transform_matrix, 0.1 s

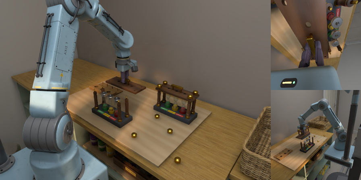R 520 131 206, -1 -1 -100, -100 0 1, 13. Base. Camera -135 -514 614, 67 59 -45, 65 -76 -1
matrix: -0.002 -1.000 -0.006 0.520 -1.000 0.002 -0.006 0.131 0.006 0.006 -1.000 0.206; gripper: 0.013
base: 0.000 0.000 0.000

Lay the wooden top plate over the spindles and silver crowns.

matrix: -0.002 -1.000 -0.005 0.514 -1.000 0.002 -0.006 0.133 0.006 0.005 -1.000 0.206; gripper: 0.000
